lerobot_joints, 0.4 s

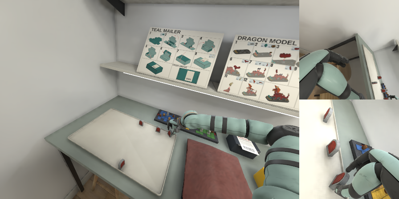R joints 10 99 -14 111 75 -48 62, 484 -461 48, 0 0 -100, 99 -16 0, 21, tips 13 16 105, 13 62 106, 5 36 62. L joints -58 9 37 137 155 -80 46, 164 295 114, 35 -92 15, -85 -24 47, 81, tips 13 10 103, 18 -89 104, 3 -90 105. Torso joints 164. Base. Head -33 18. Camera 195 -51 524, 71 -51 -49, -52 -84 12
{"right_j1.pos": 9.9, "right_j2.pos": 98.5, "right_j3.pos": -14.4, "right_j4.pos": 111.2, "right_j5.pos": 75.1, "right_j6.pos": -48.2, "right_j7.pos": 61.7, "right_grip.pos": 26, "right_thumb_x.pos": 12.8, "right_thumb_y.pos": 15.6, "right_thumb_z.pos": 104.6, "right_index_x.pos": 13.0, "right_index_y.pos": 62.3, "right_index_z.pos": 105.8, "right_middle_x.pos": 5.5, "right_middle_y.pos": 36.4, "right_middle_z.pos": 62.0, "left_j1.pos": -57.8, "left_j2.pos": 8.8, "left_j3.pos": 37.1, "left_j4.pos": 137.3, "left_j5.pos": 154.6, "left_j6.pos": -79.9, "left_j7.pos": 45.9, "left_grip.pos": 100, "left_thumb_x.pos": 12.7, "left_thumb_y.pos": 10.3, "left_thumb_z.pos": 103.3, "left_index_x.pos": 17.8, "left_index_y.pos": -89.0, "left_index_z.pos": 104.3, "left_middle_x.pos": 3.4, "left_middle_y.pos": -89.5, "left_middle_z.pos": 105.3, "t1.pos": 164.0, "forward.pos": 0.0, "left.pos": 0.0, "turn_left.pos": 0.0, "pan.pos": -32.5, "tilt.pos": 18.2}

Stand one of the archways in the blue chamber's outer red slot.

{"right_j1.pos": 10.5, "right_j2.pos": 96.2, "right_j3.pos": -15.3, "right_j4.pos": 110.7, "right_j5.pos": 73.0, "right_j6.pos": -48.8, "right_j7.pos": 61.8, "right_grip.pos": 4, "right_thumb_x.pos": 12.8, "right_thumb_y.pos": 18.4, "right_thumb_z.pos": 104.1, "right_index_x.pos": 12.9, "right_index_y.pos": 55.3, "right_index_z.pos": 105.8, "right_middle_x.pos": 5.5, "right_middle_y.pos": 36.9, "right_middle_z.pos": 61.7, "left_j1.pos": -57.8, "left_j2.pos": 8.8, "left_j3.pos": 37.1, "left_j4.pos": 137.4, "left_j5.pos": 154.5, "left_j6.pos": -79.9, "left_j7.pos": 45.9, "left_grip.pos": 100, "left_thumb_x.pos": 12.7, "left_thumb_y.pos": 10.3, "left_thumb_z.pos": 103.3, "left_index_x.pos": 17.8, "left_index_y.pos": -89.0, "left_index_z.pos": 104.3, "left_middle_x.pos": 3.4, "left_middle_y.pos": -89.5, "left_middle_z.pos": 105.3, "t1.pos": 164.0, "forward.pos": -0.1, "left.pos": -0.1, "turn_left.pos": 0.0, "pan.pos": -32.5, "tilt.pos": 18.2}
